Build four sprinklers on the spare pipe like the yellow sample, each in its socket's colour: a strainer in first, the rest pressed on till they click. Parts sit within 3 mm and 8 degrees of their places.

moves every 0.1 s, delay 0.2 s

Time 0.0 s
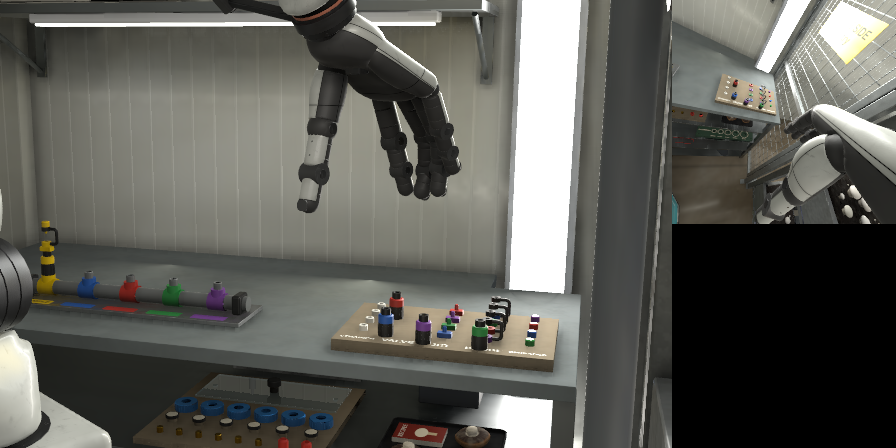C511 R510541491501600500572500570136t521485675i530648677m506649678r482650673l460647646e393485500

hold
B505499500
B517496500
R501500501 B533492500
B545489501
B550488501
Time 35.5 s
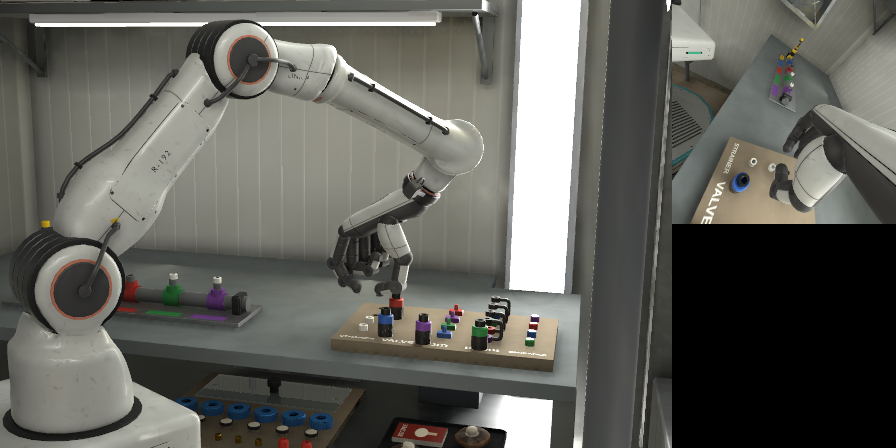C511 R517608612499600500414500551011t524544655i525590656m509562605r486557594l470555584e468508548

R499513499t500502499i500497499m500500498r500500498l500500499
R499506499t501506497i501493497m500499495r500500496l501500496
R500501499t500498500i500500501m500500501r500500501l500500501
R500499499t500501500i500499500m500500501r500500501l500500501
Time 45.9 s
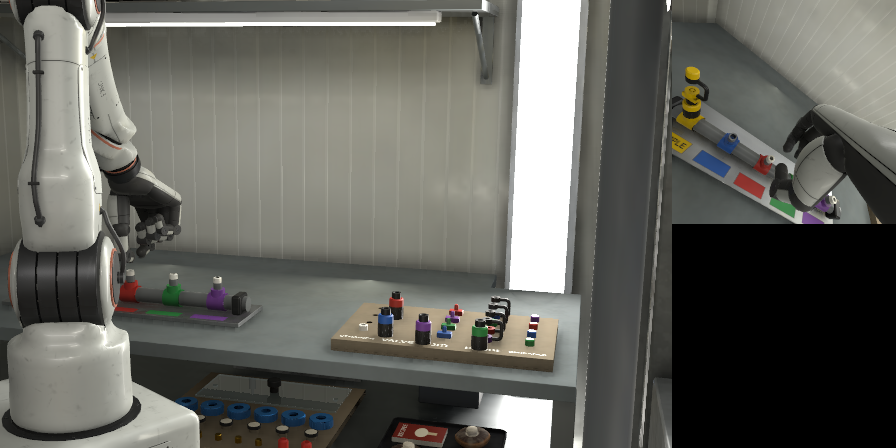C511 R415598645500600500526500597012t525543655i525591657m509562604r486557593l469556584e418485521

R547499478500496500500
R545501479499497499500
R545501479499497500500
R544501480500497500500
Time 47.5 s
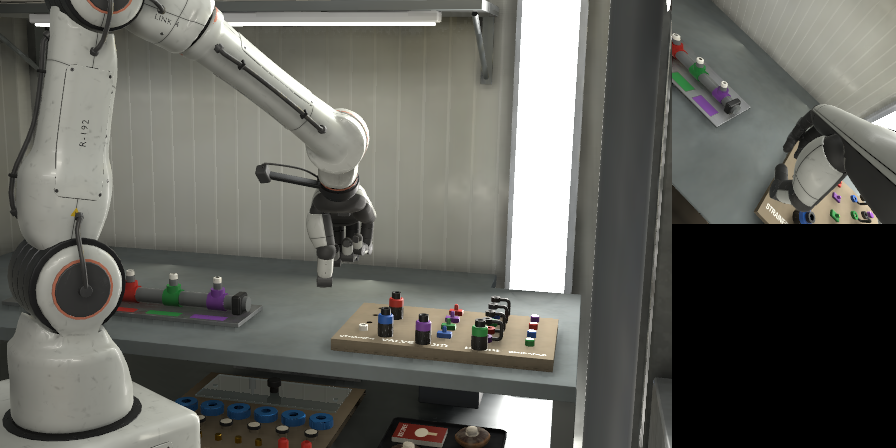C511 R504600606499600501503499600012t524543655i525591657m509562605r486557594l470556584e432487524

R519505490
R508502495
R502500499499500499500
hold
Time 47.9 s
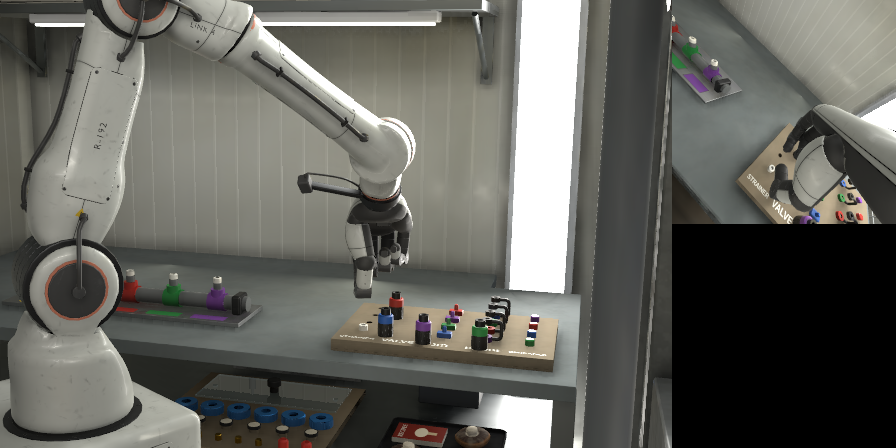C511 R514603601499600501501499600012t524543655i525591657m509562605r486557594l470556584e440488526

hold
hold
hold
R498499500
hold
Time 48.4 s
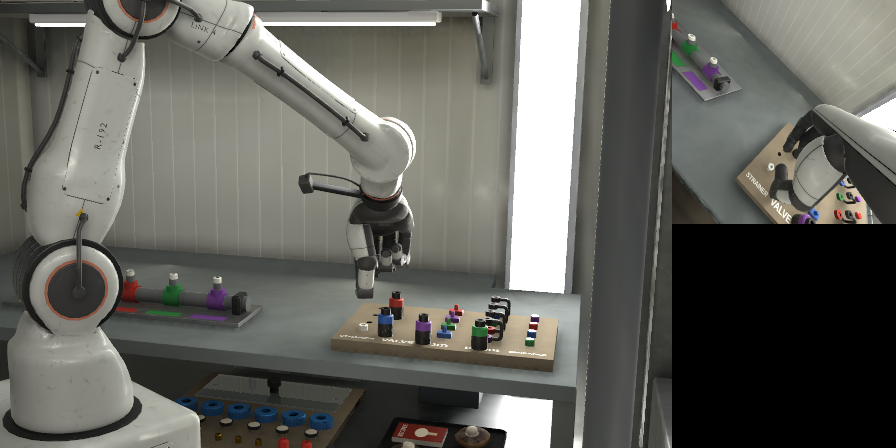C511 R515603601500600500501500600012t524543655i525591657m509562605r486557594l470556584e439488526

hold
hold
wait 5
R500508500
R500518500t500502500i500498500
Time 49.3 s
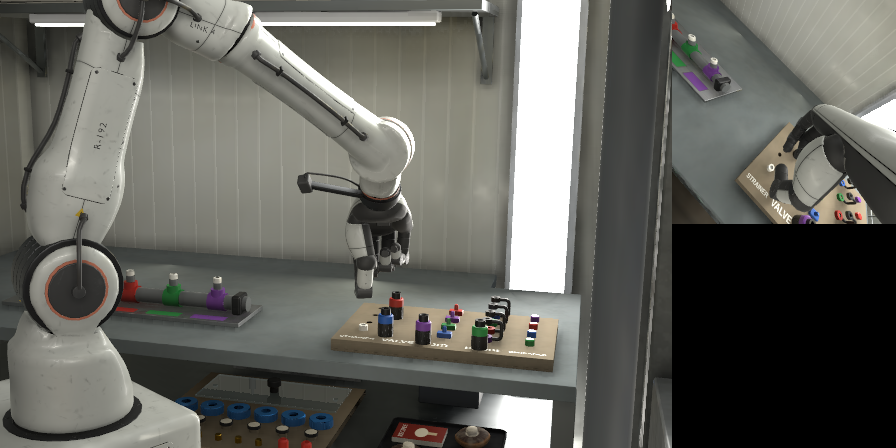C511 R514603601500600500501500600012t524543655i525591657m509562605r486557594l470556584e439488526

R500524500t500503499i500497499m500500499
R501524500t500502500i500498500m500501500
R500520500t500500499i500499500
R500515499t500503499i500496499m500500499r500501498l501500498
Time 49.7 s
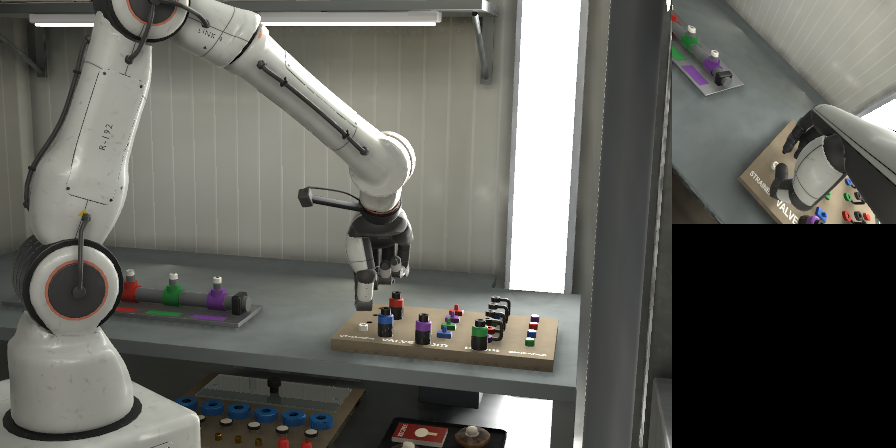C511 R514611602500600500501500600009t524545655i525589656m509561605r486557594l470556584e444490528

R499507499t500503500i500497500m500500501r500500501l501500500
R499501499500500500500t500502500i500497499m500500499r500500499
Rt500500501i500499501m500500501r500500501l500500501
Rt500500499i500498500
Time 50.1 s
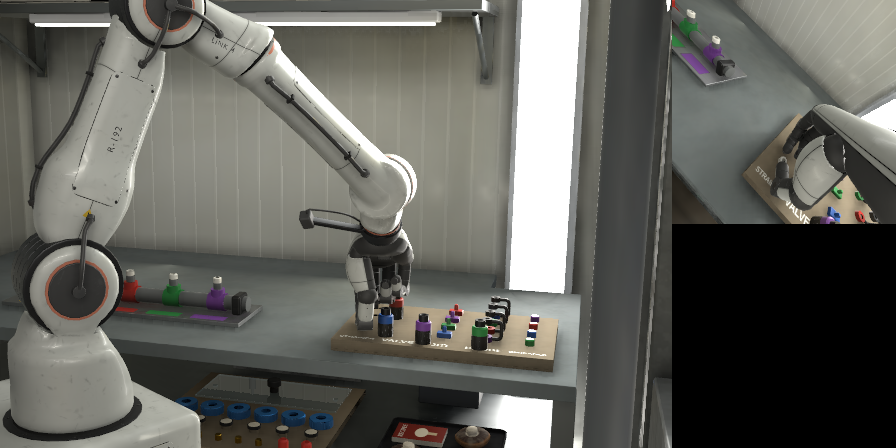C511 R514617602500600500501500600005t525548654i525586656m509562605r486557593l470555584e446491530

Rt500503498i501496498m500500498r500501498l500500498
Rt500504500i501495500m500500501r500500501l500500501
Rr500500501l500500501
Rt500502501i500496501
